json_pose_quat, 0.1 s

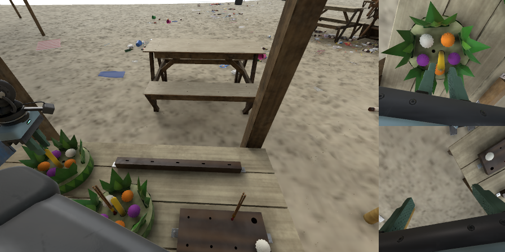R 325 -327 336, 0 0 -100, 0 100 0, 110. L 293 608 158, 1 -1 -100, -84 -54 0, 24. Base. Head 23 42. Camera 153 32 569, 68 29 -67, 39 -92 0
{"right": {"position": [0.325, -0.327, 0.336], "rotation": [0.001, 0.000, 1.000, 0.000], "gripper": 0.110}, "left": {"position": [0.293, 0.608, 0.158], "rotation": [0.001, 0.878, -0.478, 0.005], "gripper": 0.024}, "base": [0.000, 0.000, 0.000], "head": [0.396, 0.734]}

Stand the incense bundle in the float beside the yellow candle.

{"left": {"position": [0.295, 0.587, 0.185], "rotation": [0.001, 0.878, -0.478, 0.004]}}
